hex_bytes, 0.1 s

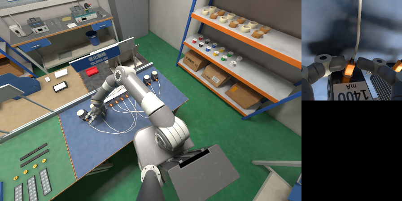R -520 957 397, -33 94 -4, -65 -26 -71, 17, tips 0 -22 158, 30 120 161, 0 18 160, -30 121 160. Base. Camera 1784, 0 86 50, 100 0 0

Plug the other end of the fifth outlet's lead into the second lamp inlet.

82F80C7B7800800800D2880079B7FF80080080080086E7FE8008147FC800800800
